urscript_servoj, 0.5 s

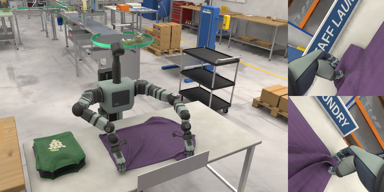R joints 105 36 57 92 44 18 -38, 600 -201 813, 0 -1 -100, 100 2 0, 20, tips 13 22 104, 18 56 105, 4 53 105, -10 53 102. L joints 86 32 90 52 49 5 -86, 686 241 815, -1 1 -100, -97 25 1, 19, tips 12 -22 105, 18 -53 105, 4 -54 105, -10 -54 102. Torso joints 656. Base. Camera 1772 -693 1925, -79 43 -43, 47 88 2
servoj([1.8391, 0.6249, 0.9927, 1.5993, 0.7664, 0.3229, -0.6666]) # right
rq_move(192) # right
set_thumb([0.013, 0.022, 0.104]) # right
set_index([0.018, 0.056, 0.105]) # right
set_middle([0.004, 0.053, 0.105]) # right
set_ring([-0.010, 0.053, 0.102]) # right
servoj([1.4974, 0.5506, 1.5687, 0.9093, 0.8613, 0.0902, -1.5059]) # left
rq_move(195) # left
set_thumb([0.012, -0.022, 0.105]) # left
set_index([0.018, -0.053, 0.105]) # left
set_middle([0.004, -0.054, 0.105]) # left
set_ring([-0.010, -0.054, 0.102]) # left
set_torso([0.656])
set_base([0.000, 0.000, 0.0000])

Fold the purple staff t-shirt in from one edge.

servoj([1.8353, 0.6242, 0.9905, 1.5986, 0.7652, 0.3227, -0.6670]) # right
rq_move(235) # right
set_thumb([0.012, 0.028, 0.104]) # right
set_index([0.018, 0.048, 0.105]) # right
set_middle([0.004, 0.043, 0.105]) # right
set_ring([-0.010, 0.043, 0.102]) # right
servoj([1.4652, 0.5610, 1.6357, 0.9193, 0.8809, 0.1294, -1.5400]) # left
rq_move(255) # left
set_thumb([0.013, -0.031, 0.104]) # left
set_index([0.018, -0.042, 0.105]) # left
set_middle([0.004, -0.045, 0.105]) # left
set_ring([-0.011, -0.047, 0.102]) # left
